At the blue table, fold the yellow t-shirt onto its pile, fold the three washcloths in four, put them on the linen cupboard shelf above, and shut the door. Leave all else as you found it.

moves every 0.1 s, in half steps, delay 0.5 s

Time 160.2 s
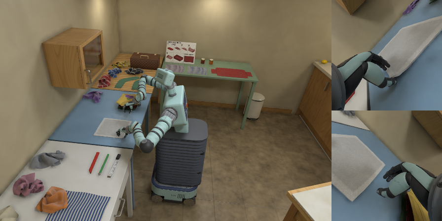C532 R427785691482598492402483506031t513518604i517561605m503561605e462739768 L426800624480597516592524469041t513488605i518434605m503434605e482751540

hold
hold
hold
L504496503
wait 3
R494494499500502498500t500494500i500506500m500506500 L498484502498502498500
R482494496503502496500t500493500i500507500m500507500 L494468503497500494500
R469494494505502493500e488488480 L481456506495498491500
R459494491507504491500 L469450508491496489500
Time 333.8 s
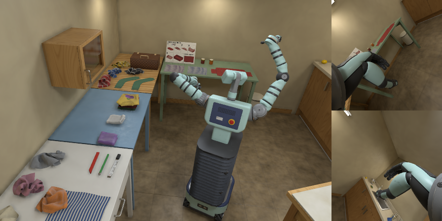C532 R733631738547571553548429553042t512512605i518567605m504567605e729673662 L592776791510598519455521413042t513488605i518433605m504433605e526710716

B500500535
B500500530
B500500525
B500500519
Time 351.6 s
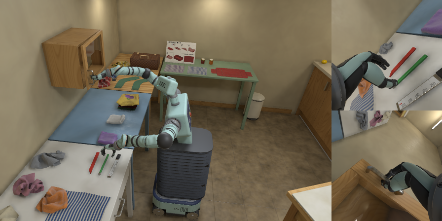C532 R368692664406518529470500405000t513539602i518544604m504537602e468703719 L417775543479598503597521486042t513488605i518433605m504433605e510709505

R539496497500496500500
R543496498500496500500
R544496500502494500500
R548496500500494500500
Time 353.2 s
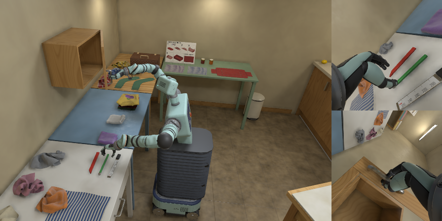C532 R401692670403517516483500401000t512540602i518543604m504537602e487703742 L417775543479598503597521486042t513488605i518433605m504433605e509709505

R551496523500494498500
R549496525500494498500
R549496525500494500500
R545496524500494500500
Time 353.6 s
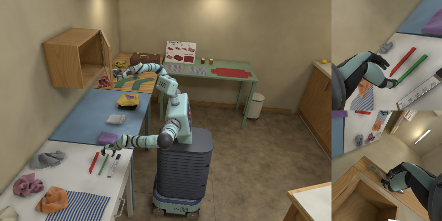C532 R412692675402517511489499401000t512541601i518543604m504537602e496704749 L417775543479598503597521486042t513488605i518433605m504433605e509709505

R541496524500494500500
R537496523
R532496520500496500500
R528496518
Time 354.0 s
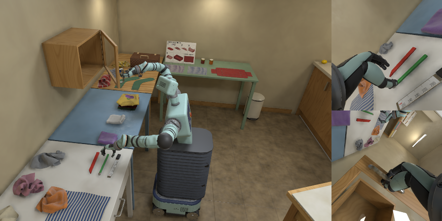C532 R423692680402517507493500400000t512541601i518543604m504537602e507706755 L417775543479598503597521486042t513488605i518433605m504433605e509709505

R524498515500498500500
R519498513500498498500
R515496508500498498500
R511496506
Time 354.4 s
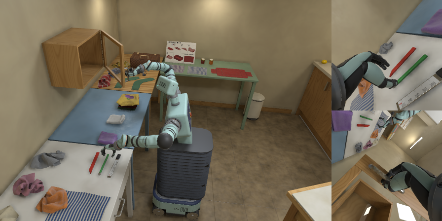C532 R431692686401517503497500400000t512541601i518543604m504537602e517709758 L417775543479598503597521486042t513488605i518433605m504433605e509710505

hold
hold
hold
R502496498
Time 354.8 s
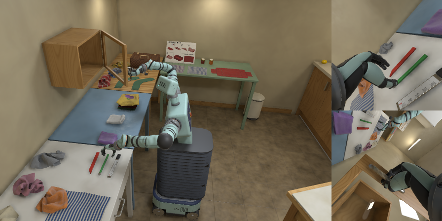C532 R435692689402517501499500400000t512542601i518543604m503537602e524710760 L417775543479598503597521486042t513488605i518433605m504433605e509710505

hold
R503498496 B499499500
R501498496 B499498500
R501496496 B498497500
R499496494 B498497500
R499496492 B498496500
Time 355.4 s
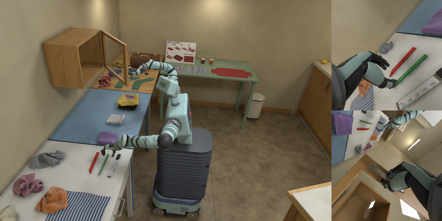C532 R435692689402518501499500400000t512542601i518543604m503537602e525711760 L417775543479598503597521486042t513488605i518433605m504433605e509710505

R497498492 B497496500
R497498492 B497495500
R497496490 B496495500
R493496489 B496494500
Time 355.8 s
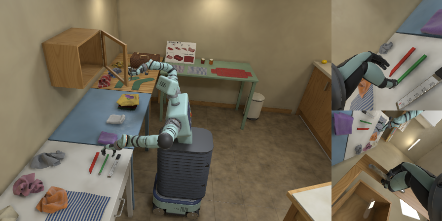C532 R435692689402518501499500400000t512542601i518543604m503537602e524710761 L418776543479598503597521486042t513488605i518433605m504433605e510710505

R496496487t506526483 B496494500
R494496487 B495493500
R492496485 B495492500
R494496485 B495492501
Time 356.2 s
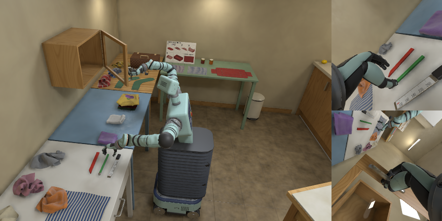C532 R435692689402518501499500400000t512542601i518543604m503537602e523710762 L419776545479598503597521486042t513488605i518433605m504433605e511710507

R492498485 B494492501
R490496483 B494491500
R490496481 B494490500
R488498480 B493490500
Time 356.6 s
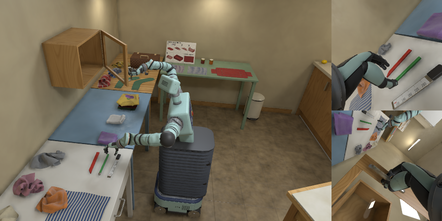C532 R435692689402518501499500400000t512542601i518543604m503537602e522709763 L421776548479598503597521486042t513488605i518433605m504433605e513710510

R488496480 B493490500
R488496480 B493489500
R487496478 B492489500
R487496478 B492489500
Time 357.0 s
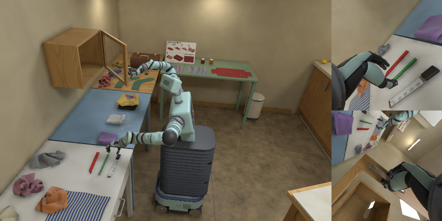C532 R435692689402518501499500400000t512542601i518543604m503537602e520708766 L424776551479598503597521486042t513488605i518433605m504433605e516710513

R489496478 B492488500
R487496476 B492487501
R487496476 B492488501
R485496476 B492488500
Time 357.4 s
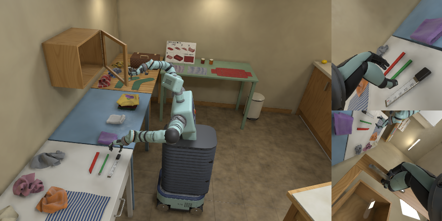C532 R435692689402518501499500400000t512542601i518543604m503537602e518707768 L428776555479598503597521486042t513488605i518433605m504433605e520710517

R485496474 B491487500
R485496474 B491486500
R487496476 B491486500
R485496476e475490478 B491486500
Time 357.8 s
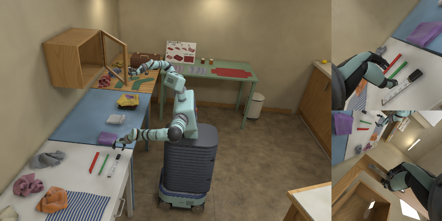C532 R435692689402518501499500400000t512542601i518543604m503537602e515706770 L432776560479598503597521486042t513488605i518433605m504433605e524710522

R483496474 B490486500
R483496474 B490486500
R483496474 B491486501
R483498474 B491486501
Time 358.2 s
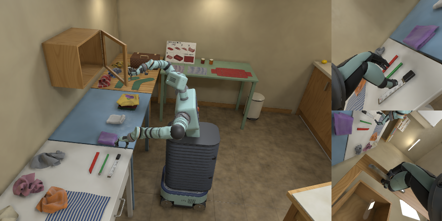C532 R435692689402518501499500400000t512542601i518543604m503537602e513705771 L436776565479598503597521486042t513488605i518433605m504433605e529709528

R484498472 B490486500
R484496472 B490486500
R483496474 B490486500
R483496474 B491486500
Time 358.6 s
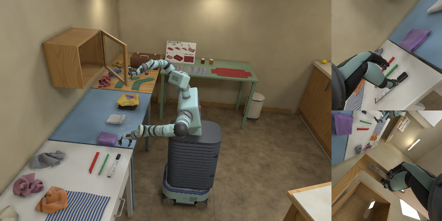C532 R435692689402518501499500400000t512542601i518543604m503537602e513703773 L441776571479598503597521486042t513488605i518433605m504433605e533709533

R486496472 B491486500
R484496472 B490486501
R483496474 B490486501
R487496474 B491486500
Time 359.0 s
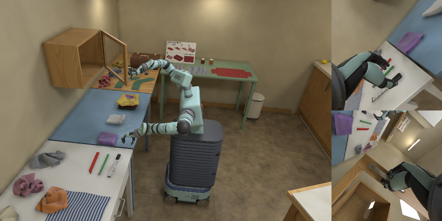C532 R435692689402518501499500400000t512542601i518543604m503537602e511703773 L446776577479598503597521486042t513488605i518433605m504433605e538709539

R487496474 B491486500
R485496474 B491486500
R485496474 B491486500
R485496474 B491487500
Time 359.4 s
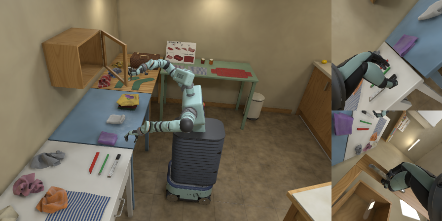C532 R435692689402518500499500400000t512542601i518543604m503537602e511702773 L451776582479598503597521486042t513488605i518433605m504433605e543709545

R485496476 B491487501
R487496476 B491487500
R487496476 B492488500
R489496476 B492488500
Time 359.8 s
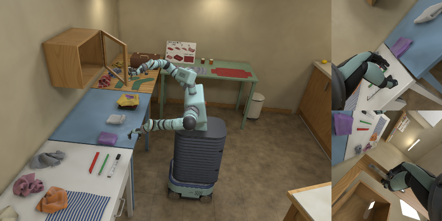C532 R435692689402518500500500400000t512542601i518543604m503537602e511702774 L456776588479598503597521486042t513488605i518433605m504433605e548709551

R487498476 B492488501
R489496478 B492488501
R491496479 B492489500
R491496479 B493490500
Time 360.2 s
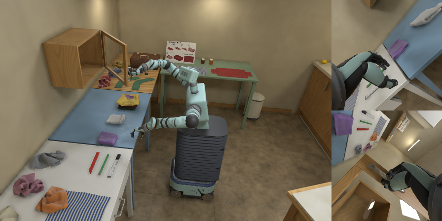C532 R435692689402518500500500400000t512542601i518543604m503537602e512702773 L460776593479598503597521486042t513488605i518433605m504433605e553709556

R491496479 B493490500
R491496479 B493490500
R492496481 B494490500
R494496483 B494491500
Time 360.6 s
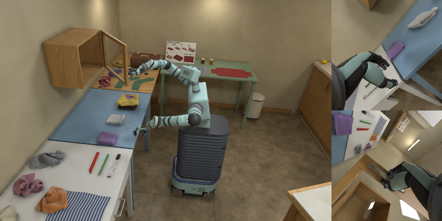C532 R435692689402518500500500400000t512542601i518543604m503537602e513702773 L464776598479598503597521487042t513488605i518433605m504433605e557709561

R494496483 B494492500
R494496485 B495492500
R496496485 B495492500
R496496487 B495493501
